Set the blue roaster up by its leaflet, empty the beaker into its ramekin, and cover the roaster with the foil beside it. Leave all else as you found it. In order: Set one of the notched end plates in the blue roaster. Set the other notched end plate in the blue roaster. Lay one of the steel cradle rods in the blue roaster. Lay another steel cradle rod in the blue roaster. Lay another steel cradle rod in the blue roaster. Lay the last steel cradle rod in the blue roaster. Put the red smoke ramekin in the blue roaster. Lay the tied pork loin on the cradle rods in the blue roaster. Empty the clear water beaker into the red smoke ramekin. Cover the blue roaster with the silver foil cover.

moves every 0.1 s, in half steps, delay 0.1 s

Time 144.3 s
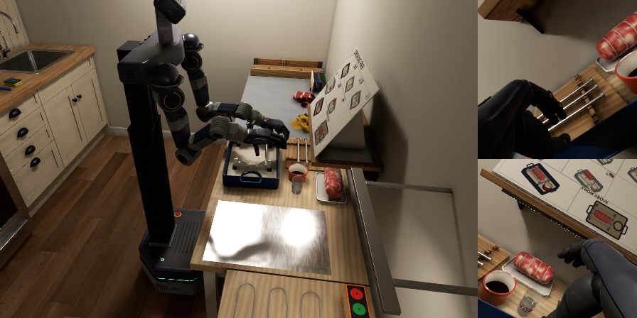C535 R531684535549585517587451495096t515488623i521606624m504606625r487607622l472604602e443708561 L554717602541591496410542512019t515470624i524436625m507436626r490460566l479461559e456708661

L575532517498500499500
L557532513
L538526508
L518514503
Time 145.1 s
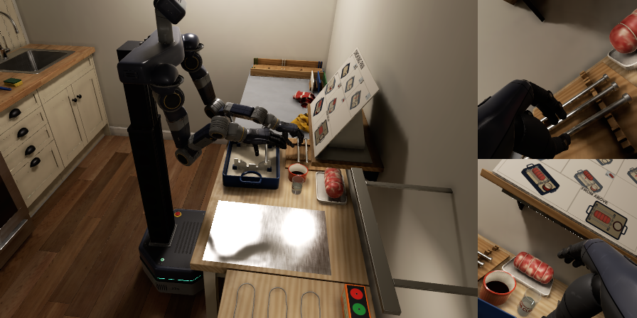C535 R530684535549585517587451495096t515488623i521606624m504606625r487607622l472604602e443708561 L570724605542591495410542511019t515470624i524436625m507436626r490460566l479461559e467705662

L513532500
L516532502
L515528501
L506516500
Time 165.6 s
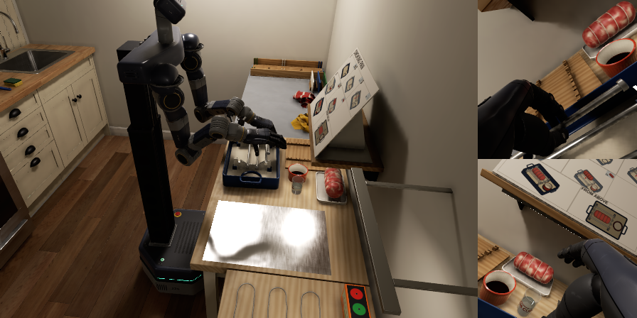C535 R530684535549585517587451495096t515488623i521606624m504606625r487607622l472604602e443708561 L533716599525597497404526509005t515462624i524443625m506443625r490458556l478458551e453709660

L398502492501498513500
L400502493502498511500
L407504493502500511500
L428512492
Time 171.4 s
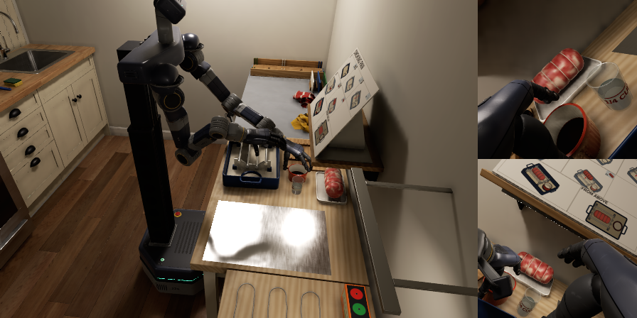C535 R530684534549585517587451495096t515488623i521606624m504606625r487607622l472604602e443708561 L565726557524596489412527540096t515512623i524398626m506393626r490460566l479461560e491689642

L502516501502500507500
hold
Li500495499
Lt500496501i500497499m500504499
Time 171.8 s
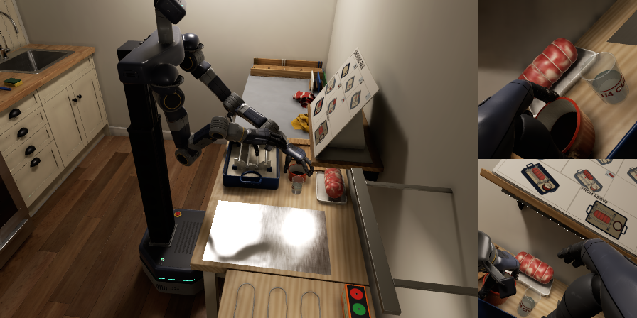C535 R530684534549585517587451495096t515488623i521606624m504606625r487607622l472604602e443708561 L566730556519598491411521541096t515512623i524398625m506393626r490460566l479461560e492687640

Li500499500m500505500
L499498502t499495501m500505500
Lt499494500m500505500
Lt500494500i500499500m500505500
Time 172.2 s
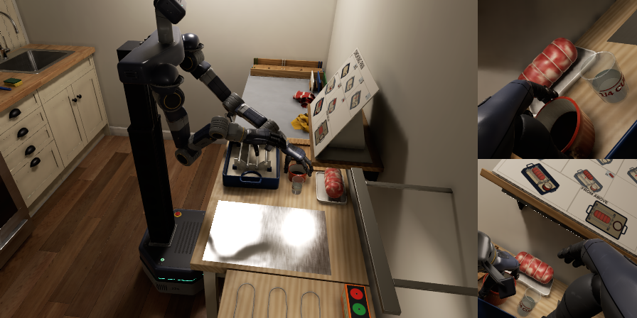C535 R530684534549585517587451495096t515488623i521606624m504606625r487607622l472604602e443708561 L566730557519598491411521541096t515508624i524396625m506398625r490460566l479461560e492687640

Lt500495500m500505500
Lt500501500m500505500
Lt500496501i500503501m500501500
Lt500488501i500506502m500504500r500500498l500499498
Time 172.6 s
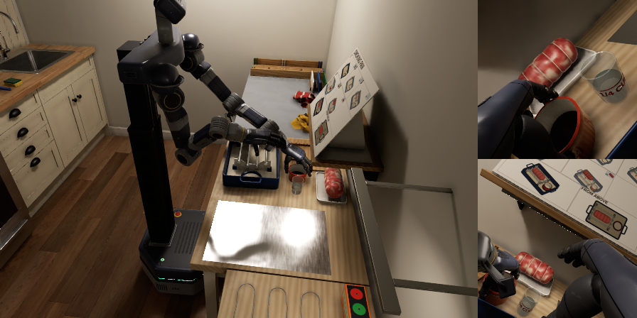C535 R530684534549585517587451495096t515488623i521606624m504606625r487607622l472604602e443708561 L566730557519598491411521541090t515504624i524395625m506403625r490460566l479461560e492687640

Lt500480501i500509502m500506500r500500497l500500497
Lt500480501i500508502m500509500r500500497l501500497
Li499508502m500510500r500500497l501500497
Lm500511500r500500497
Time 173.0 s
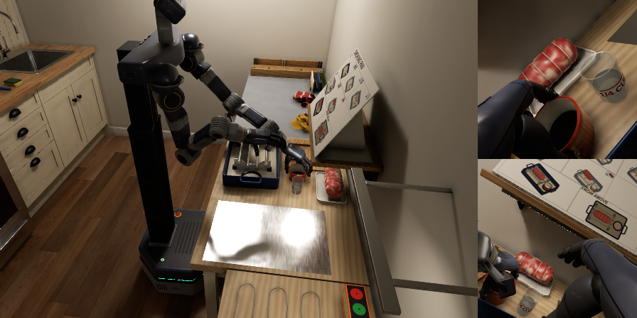C535 R530684534549585517587451495096t515488623i521606624m504606625r487607622l472604602e443708561 L566730557519598491411521541085t515500625i524399626m506403625r490460563l479461557e492687640

Lr500500497l500500498
Lr500500497l500500498
hold
Lm500510500r500499497l500499498
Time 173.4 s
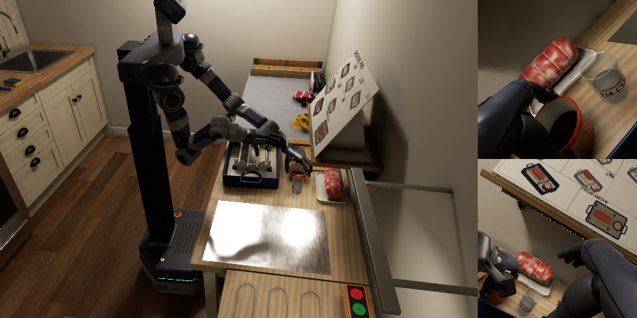C535 R530684534549585517587451495096t515488623i521606624m504606625r487607622l472604602e443708561 L566730557519598491411521541085t515501625i524399626m506403625r490460560l479461554e492687640

R493500491500502500500 L496486500
R481504471499508497500 L492466499500498500500
R468510450498514493500 L481442493501494498500r499499499l500499499
R457514433499518491500 L465420485501488498500
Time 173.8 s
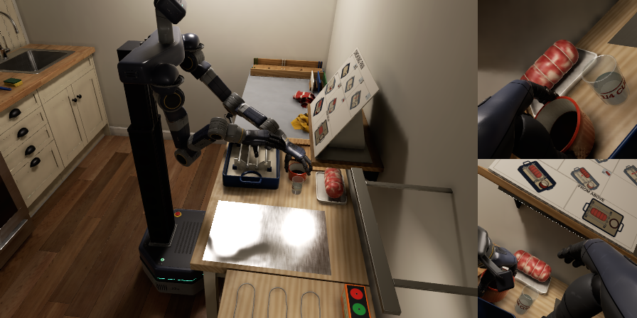C535 R529685531550585516586450493096t515488623i521606624m504606625r487607622l472604602e441709560 L566727557518598491411520540085t515501625i524399626m506403625r491459557l479460552e493687640

R452516422499520491500 L444420479500484500500e506488483
R452518418499520491500 L423434482500486500500r500498499l500499499
R453518419499520491500 L410456490500490500500
R453516419497522490500 L401476497500492500500
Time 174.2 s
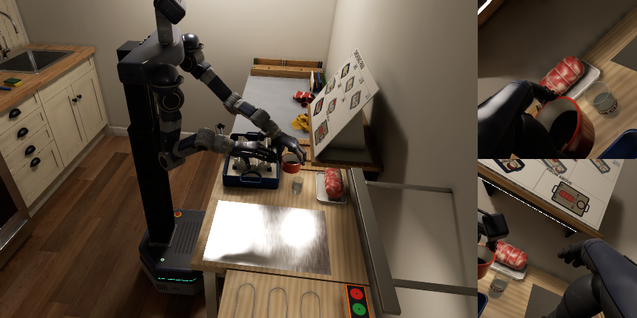C535 R520688514557582507581445481096t515488623i521606624m504606625r487607622l472604602e424710552 L554712553520598493407521531085t515501625i524399626m506403625r490458556l478458551e493686637

R455516421497522490500 L396490500500494500500
R454518423497520490500e455488496 L393500501e474522497
R455518421499520491500e470490501 L393506501501496503500e474520497
R455516421498520493500 L395508501e471518491
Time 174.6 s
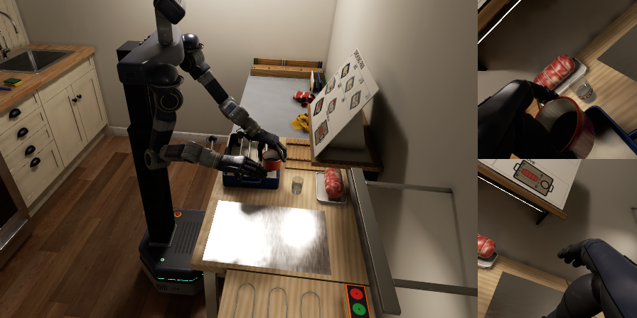C535 R510692495563577496573439470096t515488623i521606624m504606625r487607622l472604602e410707550 L532709552521598494406522527085t515501625i524399626m506404625r490457556l478458550e487691636

R459514432498518493500 L413524499502498501500e472520496
R468510450498514493500 L446546501
R480506469497510497500 L475558504
R493502489498504499500 L490556503
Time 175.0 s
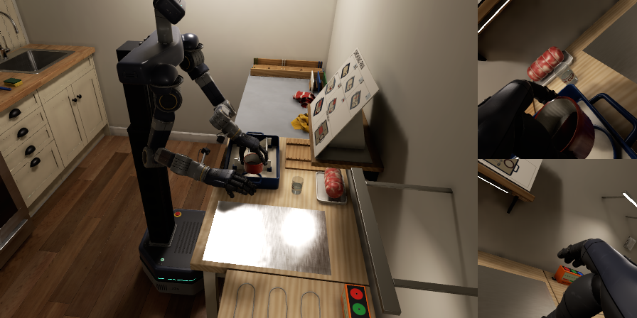C535 R502695479567573487565434461096t515488623i521606624m504606625r487607622l472604602e408707551 L514715552520598495405521525085t515501625i524399626m506404625r490457556l478458550e481696636

L497540501
R499498504 L499516502
hold
hold
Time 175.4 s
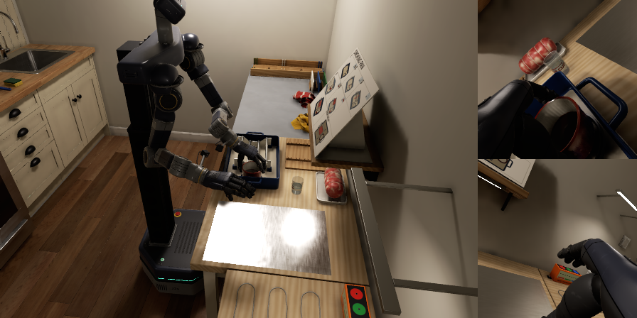C535 R501696478567573486564434460096t515488623i521606624m504606625r487607622l472604602e409707551 L514724552520598495405520525085t515501625i524399626m506404625r490457556l478458550e478698638

hold
hold
hold
R500496506
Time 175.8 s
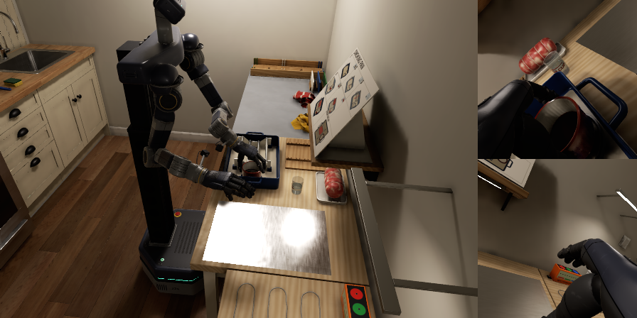C535 R501696478567573486564434460096t515488623i521606624m504606625r487607622l472604602e409707551 L514724552520598495405520525085t515501625i524399626m506404625r490457556l478458550e478698638

L499496504
hold
hold
hold
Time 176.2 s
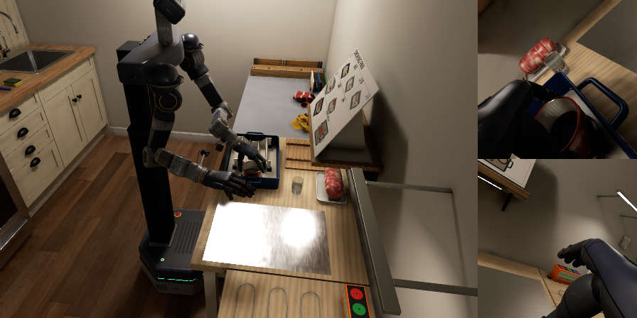C535 R501695478567573486564434460096t515488623i521606624m504606625r487607622l472604602e409707551 L514723552520598495405520525085t515501625i524399626m506404625r490457556l478458550e478698638

L495510502
L492520504
L492522504
L497520503t501486501i499505501m500507500
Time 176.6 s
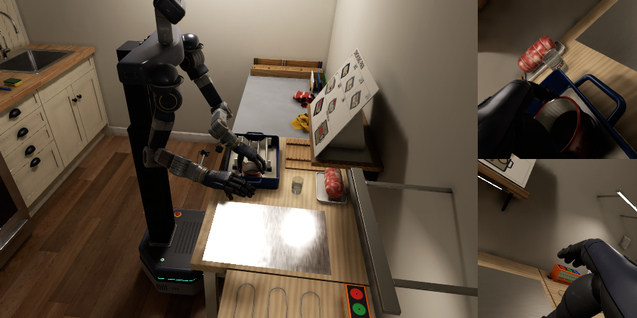C535 R501695478567573486564434460096t515488623i521606624m504606625r487607622l472604602e409707551 L513726552520598495405520525085t515501625i524399626m506404625r490457556l478458550e477699639

L499512502t500495500i500502500m500502500
Lt500501500i500499500m500499500
Lt500502500i500498499m500498500
Lt500503500m500497500
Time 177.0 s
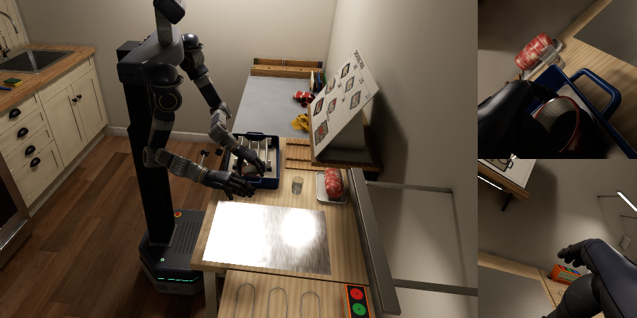C535 R501695478567573486564434460096t515488623i521606624m504606625r487607622l472604602e409707551 L513729552520598495405520525087t515502624i524398626m506402625r490457556l478458550e476699639

Lt500504500i500499500m500496500
Lt500508499i500498500m500493500r500502504l500502504
Li500498500r500501503l501503504
Lr500502506l500501504
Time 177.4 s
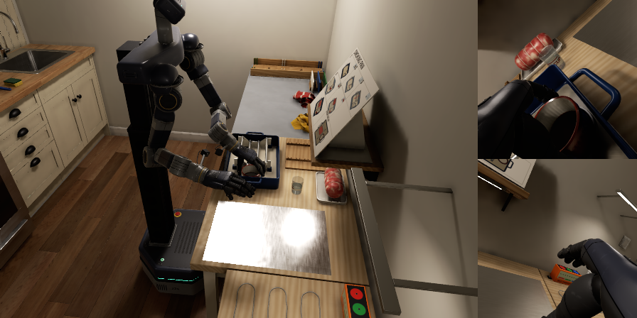C535 R501695478567573486564434460096t515488623i521606624m504606625r487607622l472604602e409707551 L513729552520598495405520525096t515508624i524396625m506397625r490457557l478459551e476699639

Li500499500r500501504l500500502
Li500498499r500500504l500500502
Lt500501500r500500502
Lr500500502l500500502
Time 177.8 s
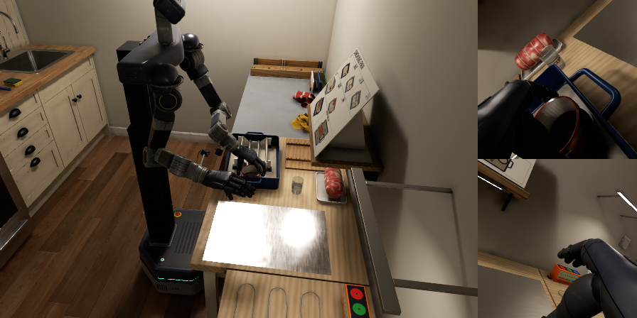C535 R501695478567573486564434460096t515488623i521606624m504606625r487607622l472604602e409707551 L513729552520598495405520525096t515512623i524395625m506394625r490459563l478460556e476699639

Lr500500502
Lr500500502l501500502
Lr500501501
Lr500501501
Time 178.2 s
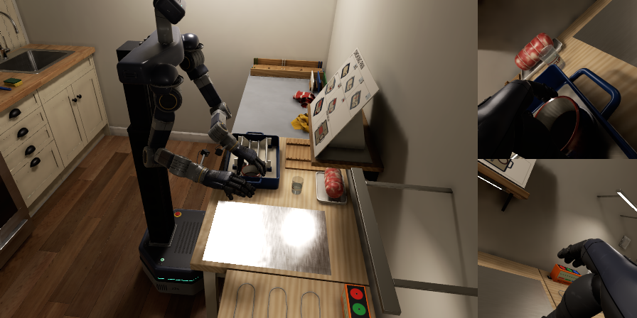C535 R501695478567573486564434460096t515488623i521606624m504606625r487607622l472604602e409707551 L513729552520598495405520525096t515513623i524394624m506394625r490459565l478460558e476699639

Ll500501501
hold
L497494501
L497470501
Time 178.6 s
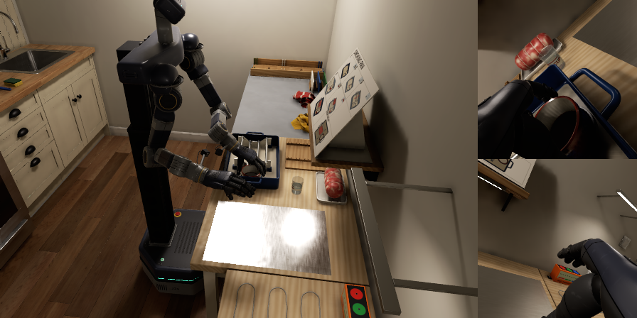C535 R501695478567573486564434460096t515488623i521606624m504606625r487607622l472604602e409707551 L513729552520598495405520525096t515512623i524394624m506394625r490460566l479461559e476699639

L500444506498498499500t500496501i500504501m500504500
L506428524496498500500t500494502i500506502m500502500r500500499e518490504
L516426544493496502500t500497501i500503501m500503500r499500500
L528448573490494503500r499500500
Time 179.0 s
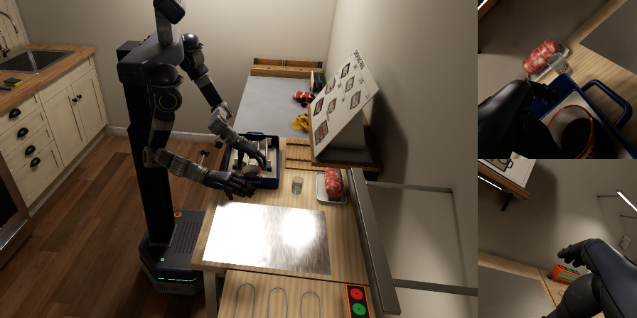C535 R501695478567573486564434460096t515488623i521606624m504606625r487607622l472604602e409707551 L513719554520598494405521524096t515509624i524398625m506397625r490460566l478461559e478698639

L535474596486492503500i500499500r500500501
L537484606484492503500r501500500
L540486605486492503500
L539486602486492503500
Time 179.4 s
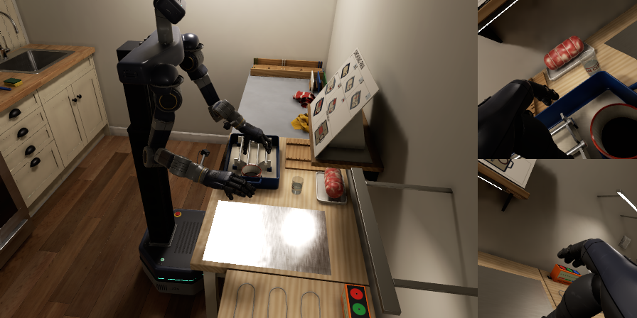C535 R501695478567573486564434460096t515488623i521606624m504606625r487607622l472604602e408707551 L521711572518597485404521517096t515509624i524397625m506398625r490460566l478461559e470704653

L539486602483490504500
R499500502 L538486604483490504500
L538488604486492503500
L538488604486492503500
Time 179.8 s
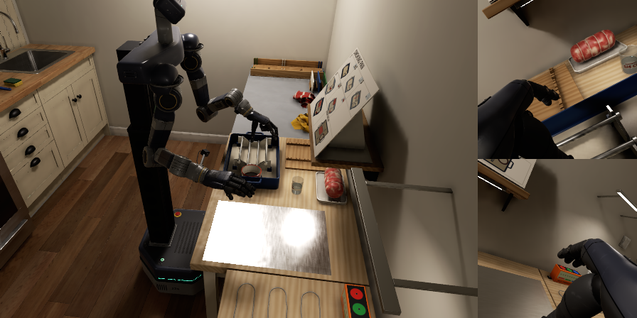C535 R501695478567573486564434460096t515488623i521606624m504606625r487607622l472604602e408707551 L530707595516595474402519508096t515509624i524398625m506398625r490460566l478461559e454708661

L538486604484492503500
L539486602486490503500
L539486602486490503500e507498515
L538488604485492505500
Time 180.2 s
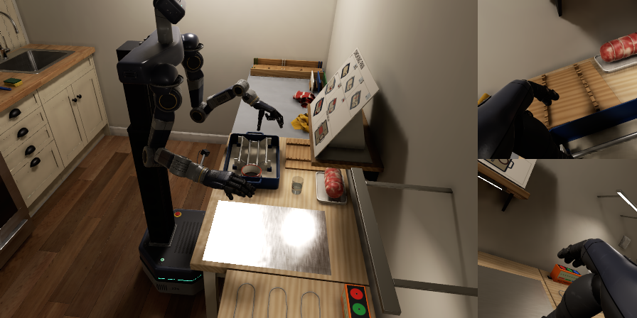C535 R501696478567573486564434460096t515488623i521606624m504606625r487607622l472604602e408707551 L538705617516592464401517500096t515509624i524398625m506398625r490460566l478461559e447709661

L538488604483492504500
L539486602484492503500
L539486602486490503500
L537486601486490503500
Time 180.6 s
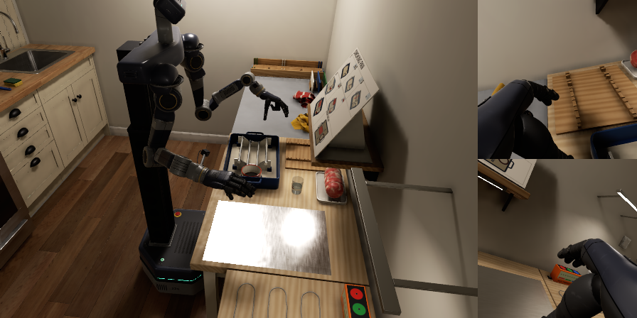C535 R501695478567573486564434460096t515488623i521606624m504606625r487607622l472604602e408707551 L547702640516588454401513492096t515509624i524398625m506398625r490460566l478461559e452708666

L536486599484492503500
L529488581488494504500
L521492559492494504500
L510496531496496500500
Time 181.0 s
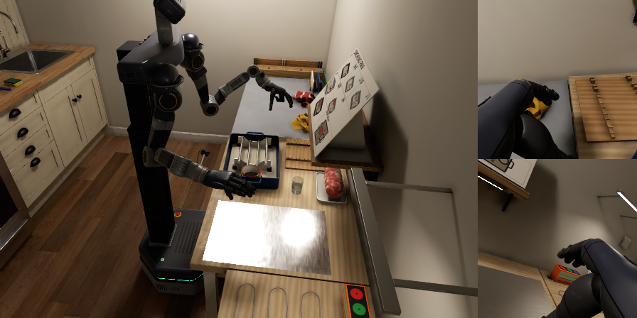C535 R501695479567573486564434460096t515488623i521606624m504606625r487607622l472604602e408707551 L555699660516583446402509485096t515509624i524398625m506398625r490460566l478461559e459705674

hold
hold
hold
hold
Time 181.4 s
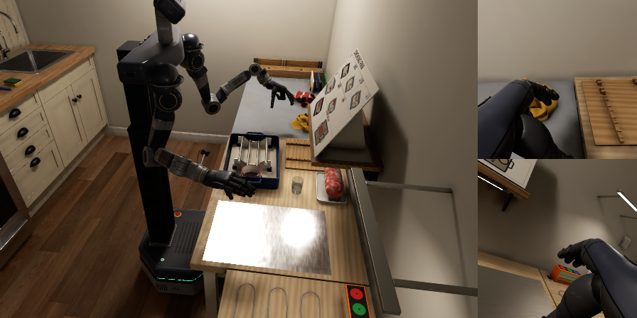C535 R501695478567573486564434460096t515488623i521606624m504606625r487607622l472604602e408707551 L557698664517581444402508483096t515509624i524398625m506398625r490460566l478461559e460704676

hold
hold
L497500497
hold
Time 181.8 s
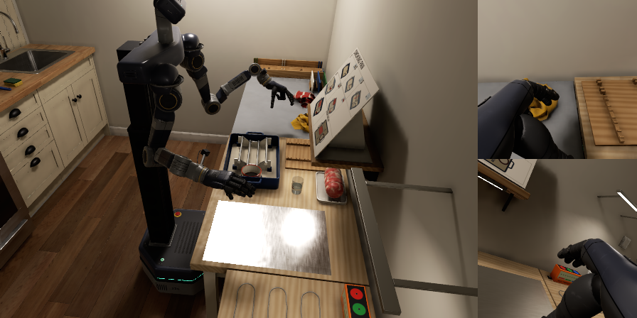C535 R501695479567573486564434460096t515488623i521606624m504606625r487607622l472604602e408707551 L557698664517582445402508483096t515509624i524398625m506398625r490460566l478461559e460704676

hold
hold
hold
Lt500501500i499499500m500499500r499500503l501500501
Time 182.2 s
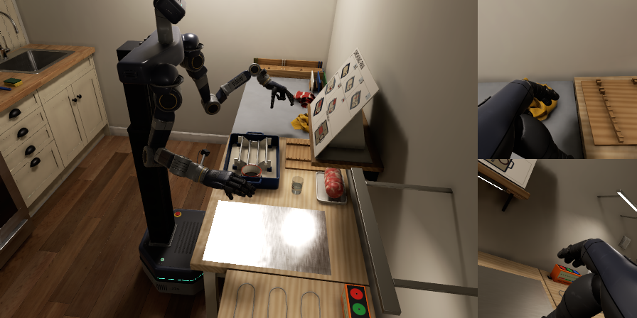C535 R501695478567573486564434460096t515488623i521606624m504606625r487607622l472604602e408707551 L557699664517582445402508483096t515509624i524398625m506398625r490460566l478461559e460704675

Lt500502499i498498499m499498500r499498526l501502514
Lt500503499i498497499m498497500r496473551l499490538
Lm498497500r496444549l493458546
Lr498443525l492438527
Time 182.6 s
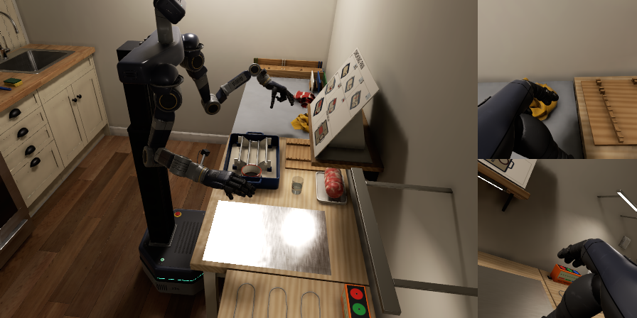C535 R501695479567573486564434460096t515488623i521606624m504606625r487607622l472604602e408707551 L557699664517582445402508483096t515511623i522398625m505396625r489457597l480463579e460704675

Lr501465504l495451504
Lr501485498
Lr501491499l500490495
Lr500494499 B500497499
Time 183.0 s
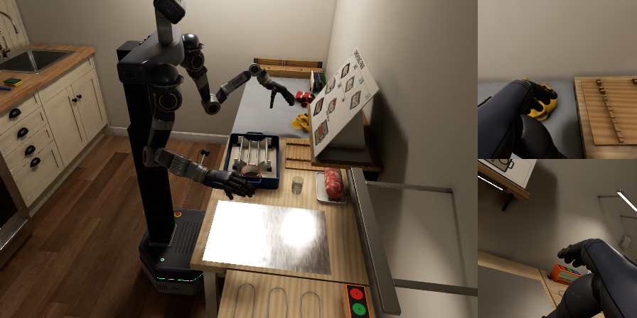C535 R501695479567573486564434460096t515488623i521606624m504606625r487607622l472604602e408707551 L557699664517582445402508483096t515512623i521394624m504394625r487399622l472401605e460704675

B501489495
B503478489
B505467483
B506457478
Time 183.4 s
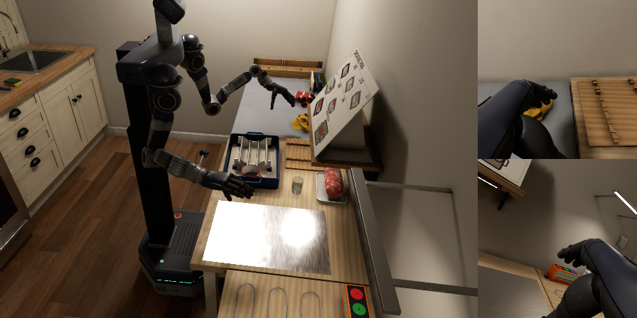C535 R499695474566573484563434460096t515488623i521606624m504606625r487607622l472604602e408707547 L558699658516581444402508484096t515512623i521394624m504394625r487393621l472397603e461704670

B506448474
B506442471
B507439469
B507438468
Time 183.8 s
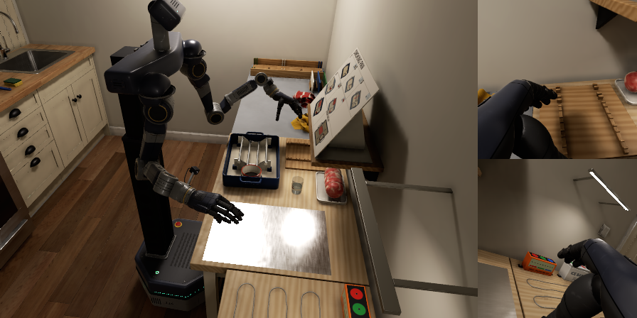C535 R489696444565573479560434454096t515488623i521606624m504606625r487607622l472604602e404707525 L562699623511582443401508492096t515512623i521394624m504394625r487393621l472397603e467704644

B507439469
B507442470
B506447472
B505454476
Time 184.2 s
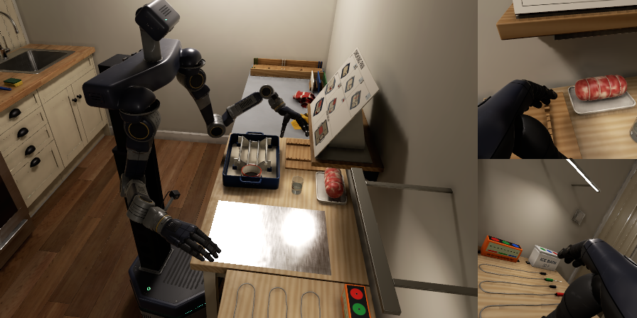C535 R473696410563573473555434449096t515488623i521606624m504606625r487607622l472604602e396707499 L563699581506582443400508502096t515512623i521394624m504394625r487393621l472397603e470704611

B505462481
B504472486
B502484492
hold
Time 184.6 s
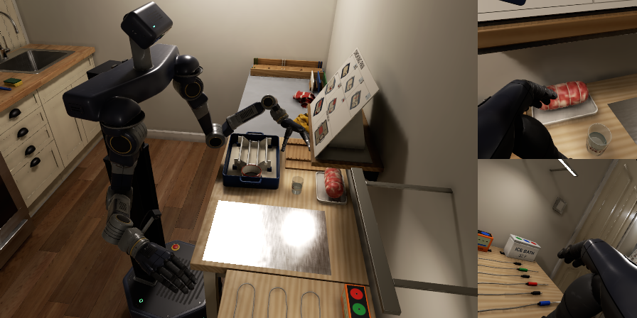C535 R461696389561573470552434445096t515488623i521606624m504606625r487607622l472604602e390707483 L561698554502582443401509508096t515512623i521394624m504394625r487393621l472397603e471704590

hold
hold
hold
hold
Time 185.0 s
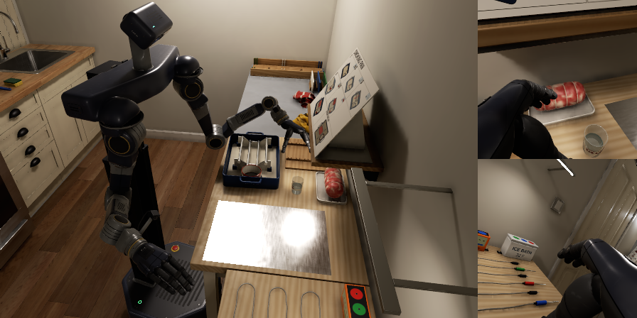C535 R461695389561573469552434446096t515488623i521606624m504606625r487607622l472604602e389707482 L562699554502581442401508508096t515512623i521394624m504394625r487393621l472397603e471704589

hold
hold
hold
hold
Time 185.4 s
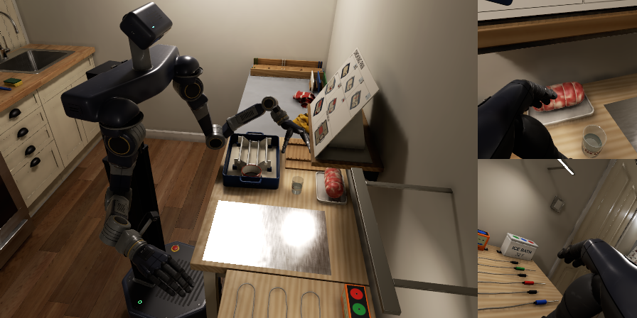C535 R461696388561573469551434445096t515488623i521606624m504606625r487607622l472604602e389707482 L562698553502582442401508508096t515512623i521394624m504394625r487393621l472397603e471704589

L517512511t500496501r500504500l500502501
L540528519t500492502i500503501m500501500
L558540528t500498501m500503500
L568550536t500497501m500501500
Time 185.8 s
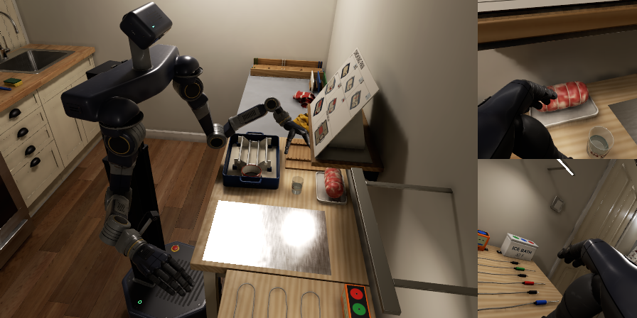C535 R461695388561573469551434445096t515488623i521606624m504606625r487607622l472604602e389707482 L566702555502582442401508509096t515508624i521395624m504394625r487396622l472400604e473703590

L573552538t500502500m500502500
L577552535
L578554525
L579554510
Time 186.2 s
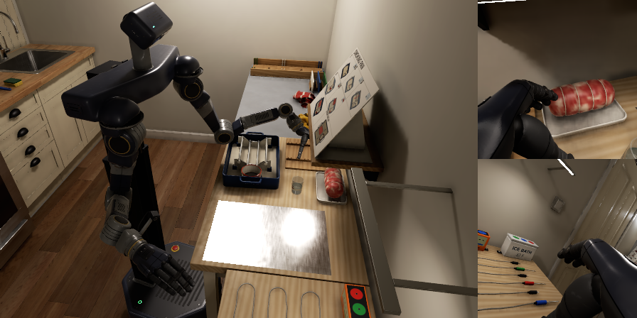C535 R461695388561573469552434445096t515488623i521606624m504606625r487607622l472604602e389707482 L582713563501581442401508509096t515508624i521397625m504397625r487397622l472401605e482698593

L580548491
L573540470
L552516440
L528492419
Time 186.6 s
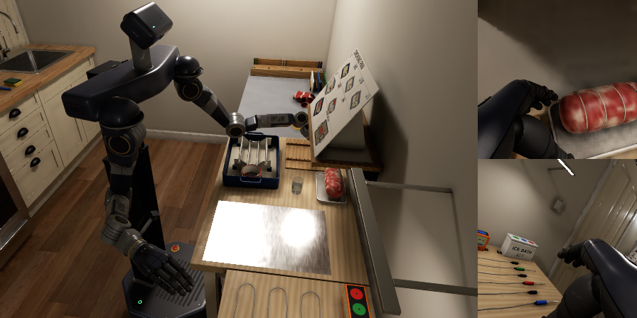C535 R461695388561573469552434445096t515488623i521606624m504606625r487607622l472604602e389707482 L600724561501581442401508509096t515508624i521397625m504397625r487397622l472401605e496689591

L509482424
L501482445
L498490471
L498496493
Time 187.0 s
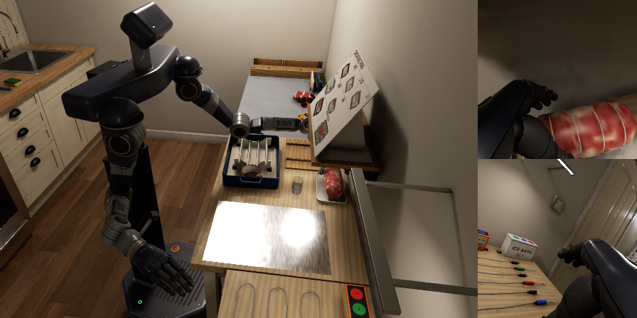C535 R461695388561573469551434445096t515488623i521606624m504606625r487607622l472604602e389707482 L604722546502582442401508508096t515508624i521397625m504397625r487397622l472401605e500687585

hold
hold
hold
hold
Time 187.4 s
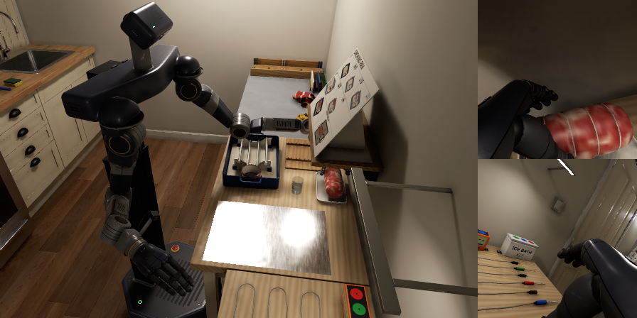C535 R461695388561573469552434445096t515488623i521606624m504606625r487607622l472604602e389707482 L604722545502582442401508508096t515508624i521397625m504397625r487397622l472401605e500687585

L498496499
hold
hold
hold
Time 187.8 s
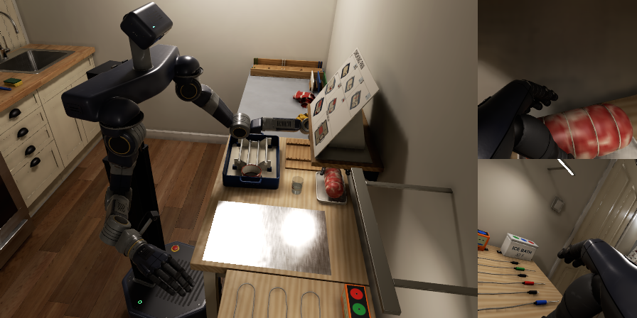C535 R461695388561573469552434445096t515488623i521606624m504606625r487607622l472604602e389707482 L604722545502581442401508508096t515508624i521397625m504397625r487397622l472401605e500687585

L493504489507500498500
L491512478514502497500
L490516469516502497500
L490518469516500497500e500502494
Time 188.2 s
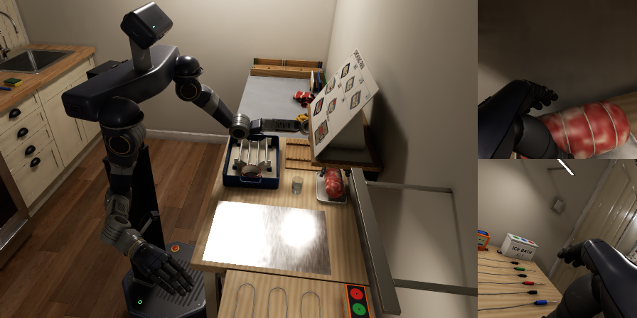C535 R461695388561573469552434445096t515488623i521606624m504606625r487607622l472604602e389707482 L604723543503584446401509509096t515508624i521397625m504397625r487397622l472401605e499688584

L492522471516500497500
L494524476511502498500
L495518485l500498499
L495508496502500501500l499498499
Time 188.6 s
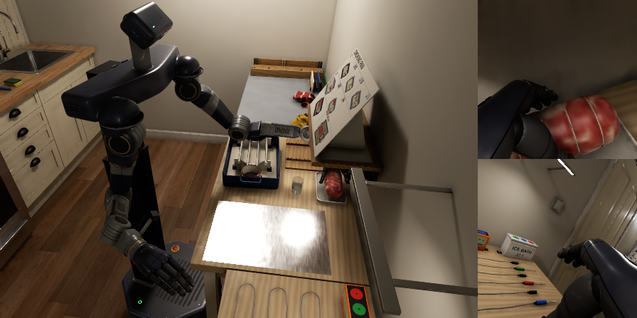C535 R461695388561573469551434445096t515488623i521606624m504606625r487607622l472604602e389706482 L603728537504590456401510511096t515509624i521397625m504397625r487397622l473400604e499688582

Ll499498499
Lt500496500i500505500m500504500r500504500l499500500
Lt500495500m500505500r500505500
Lt500495500i500505500m500505500r500505500l500499500
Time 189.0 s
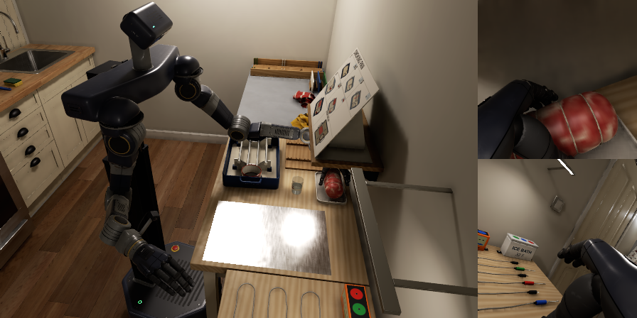C535 R461695388561573469552434445096t515488623i521606624m504606625r487607622l472604602e389707482 L602729536504590457401510512094t515507624i521399626m504398625r487398621l472397603e499688582

Lt500495500i500505500m500505500r500505500l500498499
Lt500499500i500505500m500505500r500505500
Li500505500m500505500r500505500
Li500505500m500505500r500505500
